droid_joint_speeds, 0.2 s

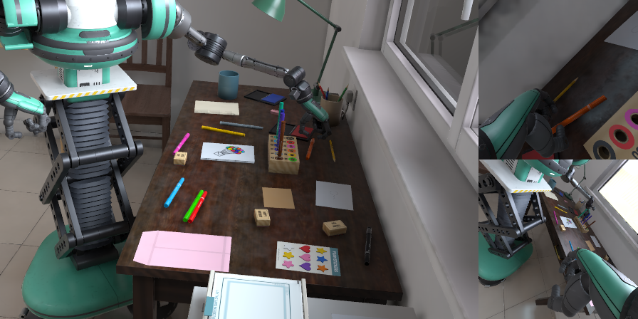R joints 55 85 -53 119 120 -75 -72, 349 -259 199, 0 -1 -100, -17 99 -1, 14, tips 18 26 107, 17 67 108, 7 43 74, -10 40 66, -22 39 59. L joints -21 50 34 87 42 -58 24, 346 663 34, -5 -5 -100, -71 -70 7, 14, tips 17 -26 106, 17 -67 108, 6 -43 74, -10 -40 66, -21 -39 59. Torso joints 261. Base. Camera 1620 -511 780, -74 51 -44, 53 84 8

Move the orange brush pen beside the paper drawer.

[0.00, 0.00, 0.00, 0.00, 0.00, 0.00, 0.00, 0.85, 0.000, 0.000, 0.000, 0.000, 0.000, 0.000, 0.000, 0.000, 0.000, 0.000, 0.000, 0.000, 0.000, 0.000, 0.000, 0.11, -0.01, -0.16, -0.05, -0.07, 0.05, 0.07, 0.87, 0.000, 0.000, 0.000, 0.000, 0.000, 0.000, 0.000, 0.000, 0.000, 0.000, 0.000, 0.000, 0.000, 0.000, 0.000, 0.000, 0.000, 0.000, 0.00]
